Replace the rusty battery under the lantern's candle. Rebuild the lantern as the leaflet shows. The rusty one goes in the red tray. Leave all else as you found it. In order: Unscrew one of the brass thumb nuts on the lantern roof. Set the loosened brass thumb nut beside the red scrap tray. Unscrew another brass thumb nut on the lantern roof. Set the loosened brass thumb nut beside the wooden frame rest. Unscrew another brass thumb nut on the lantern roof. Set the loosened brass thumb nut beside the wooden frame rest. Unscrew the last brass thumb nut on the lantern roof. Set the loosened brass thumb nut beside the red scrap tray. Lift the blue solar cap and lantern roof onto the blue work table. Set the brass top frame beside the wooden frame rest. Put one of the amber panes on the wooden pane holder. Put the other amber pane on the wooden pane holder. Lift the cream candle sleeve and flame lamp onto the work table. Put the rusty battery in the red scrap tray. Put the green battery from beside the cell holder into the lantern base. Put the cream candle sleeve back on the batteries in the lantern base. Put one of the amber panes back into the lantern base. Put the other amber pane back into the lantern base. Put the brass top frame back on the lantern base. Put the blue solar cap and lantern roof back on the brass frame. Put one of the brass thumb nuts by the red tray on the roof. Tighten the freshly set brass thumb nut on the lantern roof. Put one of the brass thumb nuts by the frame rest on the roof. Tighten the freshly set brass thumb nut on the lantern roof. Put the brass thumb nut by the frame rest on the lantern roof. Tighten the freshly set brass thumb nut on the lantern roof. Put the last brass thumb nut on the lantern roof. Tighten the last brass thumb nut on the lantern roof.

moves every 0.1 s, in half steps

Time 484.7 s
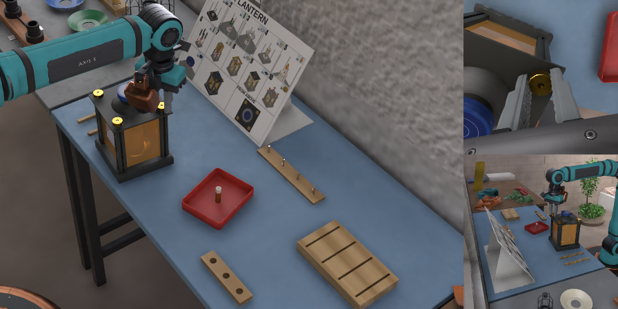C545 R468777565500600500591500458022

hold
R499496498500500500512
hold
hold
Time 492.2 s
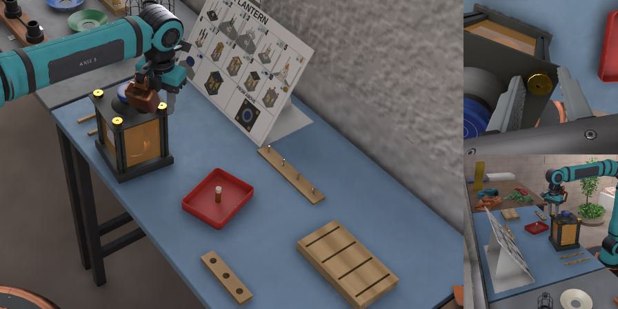C545 R468777565500600500591500458036

R496464500
R492436497500498500500
R488412492499496498500
R471392480500490500500
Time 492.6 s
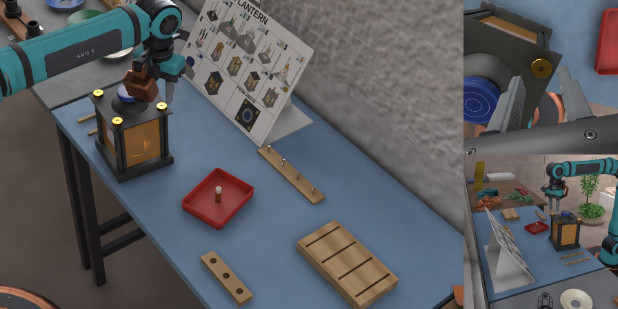C545 R467767565500600500591500459036

R453382469500484500500
R436380458500478500500
R428384451500474500500
R430396453500476500500
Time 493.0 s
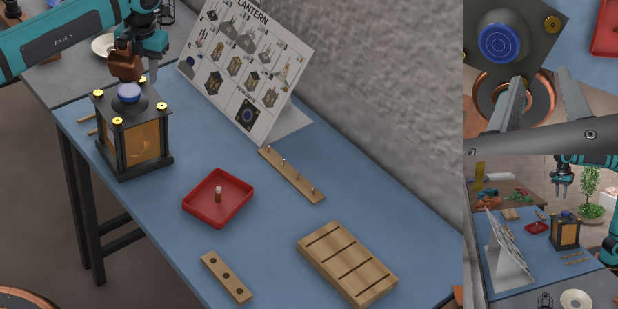C545 R458748558500600500596500471036

R438410457500478500500
R451432468500482500500
R465450476500488500500
R479472486
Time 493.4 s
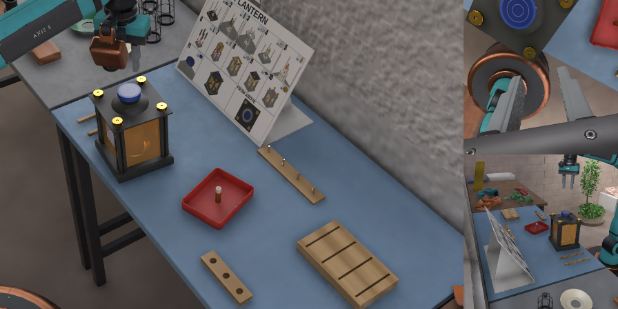C545 R450737553500600500598500480036

hold
R495494497500498500500
hold
hold
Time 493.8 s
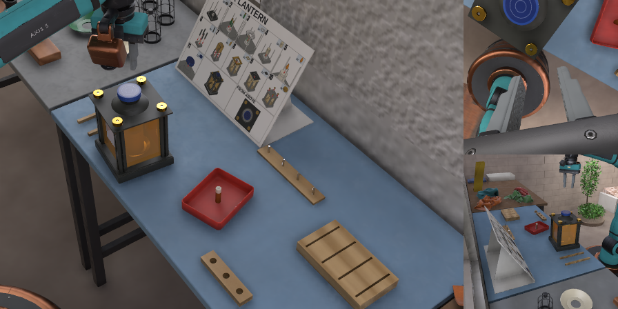C545 R449736552500600500598500481036

hold
hold
hold
hold
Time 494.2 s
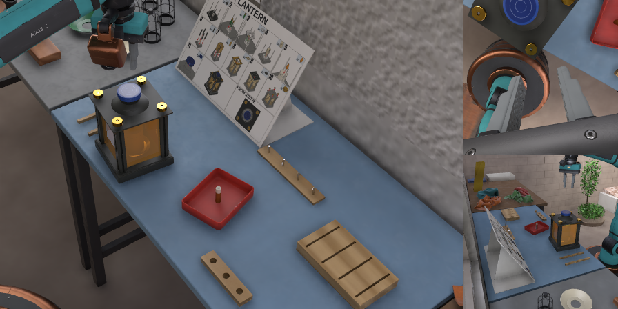C545 R449736552500600500598500481036

hold
hold
hold
hold
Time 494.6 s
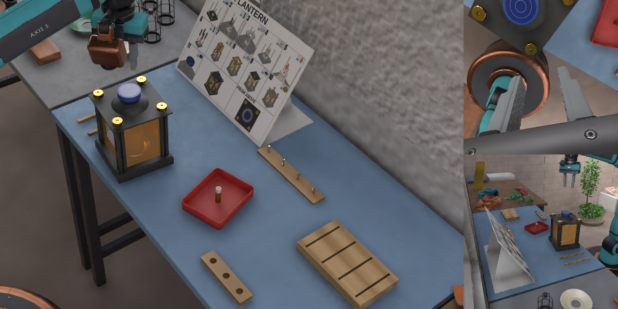C545 R449736552500600500598500481036

done
